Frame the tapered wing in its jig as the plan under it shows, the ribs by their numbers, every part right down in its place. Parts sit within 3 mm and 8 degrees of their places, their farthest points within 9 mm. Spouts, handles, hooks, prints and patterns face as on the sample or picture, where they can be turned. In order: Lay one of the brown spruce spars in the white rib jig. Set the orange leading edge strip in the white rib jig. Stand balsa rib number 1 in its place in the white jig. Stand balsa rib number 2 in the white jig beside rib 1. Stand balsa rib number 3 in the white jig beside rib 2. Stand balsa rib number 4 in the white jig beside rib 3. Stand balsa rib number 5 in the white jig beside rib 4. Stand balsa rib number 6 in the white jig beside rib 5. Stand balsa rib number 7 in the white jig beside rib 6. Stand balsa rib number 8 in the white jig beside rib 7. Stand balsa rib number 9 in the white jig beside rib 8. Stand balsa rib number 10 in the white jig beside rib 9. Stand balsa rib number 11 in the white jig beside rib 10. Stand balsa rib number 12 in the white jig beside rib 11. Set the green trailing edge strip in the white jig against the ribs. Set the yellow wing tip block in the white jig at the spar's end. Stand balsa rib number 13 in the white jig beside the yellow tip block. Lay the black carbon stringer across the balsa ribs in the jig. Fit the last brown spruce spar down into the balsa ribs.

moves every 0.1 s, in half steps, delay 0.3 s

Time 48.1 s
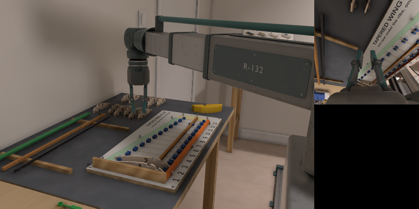C517 R486579505501600491600499503020e498523488

R485502609503548503500
R485506614503542503500
R485514620501530501500
R487524602501518501500
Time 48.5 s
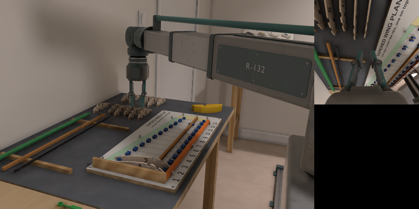C517 R484579521499600492597499476020e496523503

R490536565
R497534531
R500524508501502499500
hold
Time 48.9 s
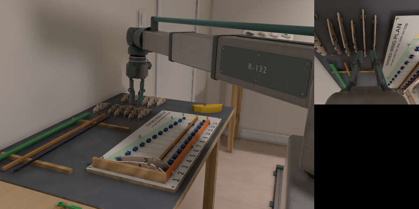C517 R482583537497600493593500463020e495525519

R500504500
R500500500500500500500
R500500500
hold
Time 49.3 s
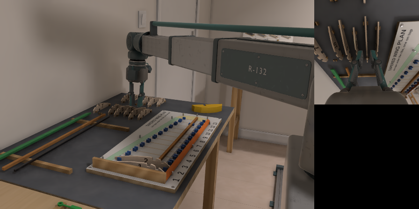C517 R482585538497600493593500462020e494528520

R500508500
R500522500
R500532500
R500536500
R500528500
R500518500
hold
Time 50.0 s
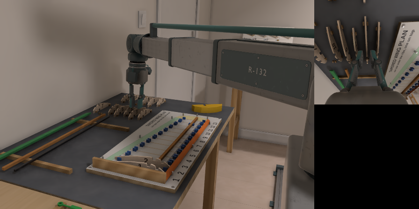C517 R482589538497600493593500462020e494532520

hold
R500500500500500500480
hold
hold
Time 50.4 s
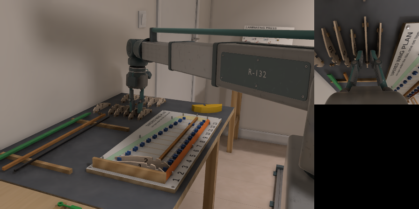C517 R482592538497600493593500462020e494534520

hold
hold
hold
hold
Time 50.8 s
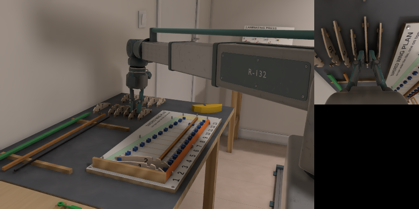C517 R482592538497600493593500462003e494533520

hold
R500490500
R500470500
R503446489500498500500
R506426469500492500500
